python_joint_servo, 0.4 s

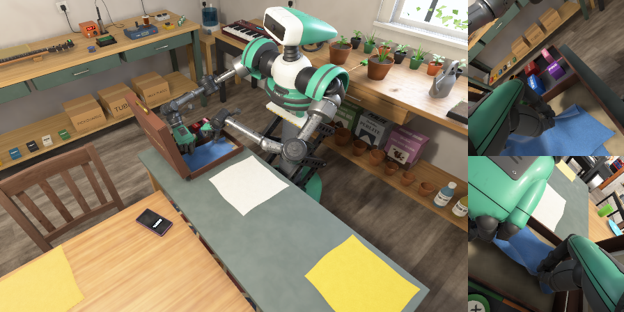R joints 63 35 -45 79 88 -84 -59, 561 -134 832, 1 0 -100, 1 100 0, 0, tips 14 39 125, 22 49 125, 7 49 126, -10 43 56, -22 42 51. L joints 66 14 -65 96 70 -71 -21, 424 -133 832, -1 0 -100, 1 100 0, 0, tips 13 -36 126, 21 -47 125, 7 -49 126, -10 -43 56, -22 -41 51. Torso joints 194. Base. Camera 996 783 1717, -44 -59 -68, -78 63 -4
right.servo_j([1.108, 0.606, -0.783, 1.380, 1.529, -1.459, -1.036])
right.gripper.move(0.000)
right.move_thumb(0.014, 0.039, 0.125)
right.move_index(0.022, 0.049, 0.125)
right.move_middle(0.007, 0.049, 0.126)
right.move_ring(-0.010, 0.043, 0.056)
right.move_little(-0.022, 0.042, 0.051)
left.servo_j([1.154, 0.239, -1.142, 1.673, 1.226, -1.244, -0.366])
left.gripper.move(0.000)
left.move_thumb(0.013, -0.036, 0.126)
left.move_index(0.021, -0.047, 0.125)
left.move_middle(0.007, -0.049, 0.126)
left.move_ring(-0.010, -0.043, 0.056)
left.move_little(-0.022, -0.041, 0.051)
torso.move(0.194)
base.move(0.000, 0.000, 0.000)

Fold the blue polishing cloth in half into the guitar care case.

right.servo_j([1.107, 0.612, -0.781, 1.376, 1.533, -1.462, -1.045])
right.move_thumb(0.018, 0.067, 0.113)
right.move_index(0.020, 0.036, 0.120)
right.move_middle(0.005, 0.035, 0.118)
right.move_little(-0.021, 0.041, 0.051)
left.servo_j([1.155, 0.229, -1.146, 1.668, 1.219, -1.241, -0.361])
left.move_thumb(0.018, -0.068, 0.112)
left.move_index(0.019, -0.035, 0.119)
left.move_middle(0.004, -0.034, 0.117)
left.move_ring(-0.010, -0.043, 0.055)
left.move_little(-0.021, -0.041, 0.051)
